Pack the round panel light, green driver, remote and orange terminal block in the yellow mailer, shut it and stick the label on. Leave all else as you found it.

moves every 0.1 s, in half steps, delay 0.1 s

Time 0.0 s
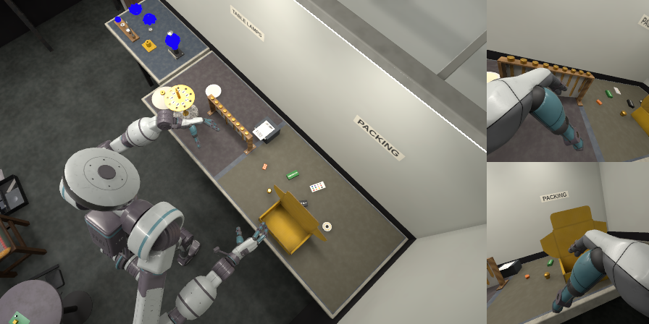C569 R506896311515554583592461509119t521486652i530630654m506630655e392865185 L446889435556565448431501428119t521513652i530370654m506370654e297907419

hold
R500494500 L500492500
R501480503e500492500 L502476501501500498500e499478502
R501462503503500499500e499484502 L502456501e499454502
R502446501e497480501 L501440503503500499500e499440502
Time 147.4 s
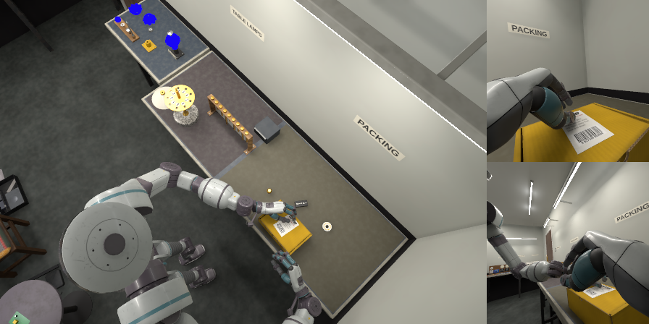C569 R535881270430537561519427566021t522537653i530578655m506578654e508833146 L558904324569564467428560466017t523461653i530424655m506423654e397888379

L517510515
L515508514
Lt492507501
L503510504t492506501
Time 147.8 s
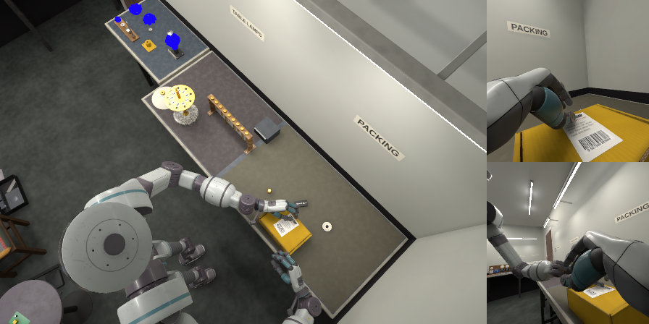C569 R535881270430537561519427566021t522537653i530578655m506578654e508833146 L561904326569564467428560466017t523461653i530424655m506423654e399887380

L496510498
L489508495
L485506490
L478506485
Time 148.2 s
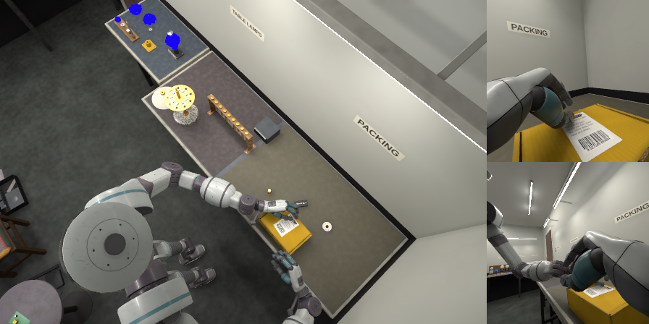C569 R535881270430537561519427566021t522537653i530578655m506578654e508833146 L560904325569564467428560466014t520458653i530424655m506423654e398888379

L476508481
L474508481t498510502
L473508478t499511502
L473508478t501511502
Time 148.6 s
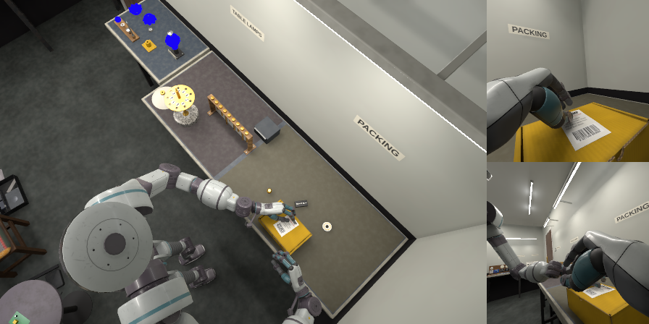C569 R535881270430537561519427566021t522537653i530578655m506578654e508833146 L555904322569564468428561466014t517457652i530424655m506423654e394890377

L473508478t501512502
L473508478t501512503
L473508478t501511502
L474508476
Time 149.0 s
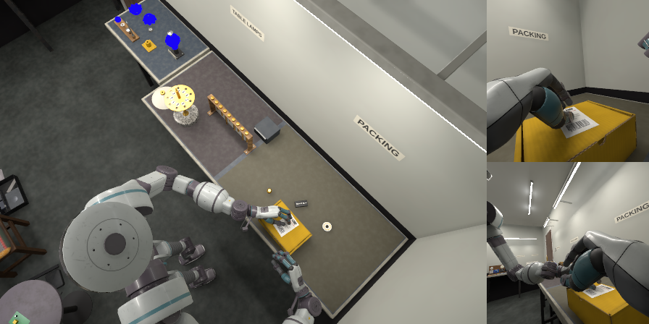C569 R535881270430537561519427566021t522537653i530578655m506578654e508833146 L550904318569565468428561466015t520459653i530424655m506423654e390892375

L474508476t500511502
L475508479
L475508479
L477508480
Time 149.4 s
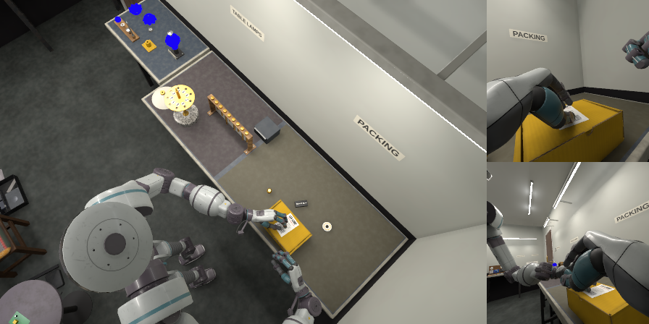C569 R535881270430537561519427566021t522537653i530578655m506578654e508833146 L545904313569564468428561466017t522460653i530424655m506423654e385894372

L481508484
L487508489
Lt497510501
hold
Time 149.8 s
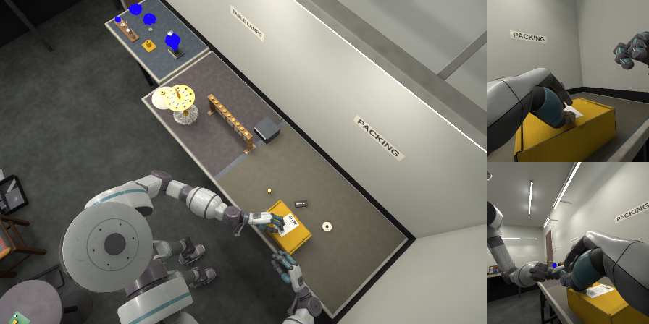C569 R535881270430537561519427566021t522537653i530578655m506578654e508833146 L541904310569564468428561466016t523460653i530424655m506423654e382895370

hold
Rt500497500i500504500m500504500 L498484499t497514501i500496500m500496500
Rt500493500i500507500m500507500 L494460499t497519501i500493500m500493500
Rt500490500i500510500m500510500 L482440500t498518500i500490500m500490500e503478535
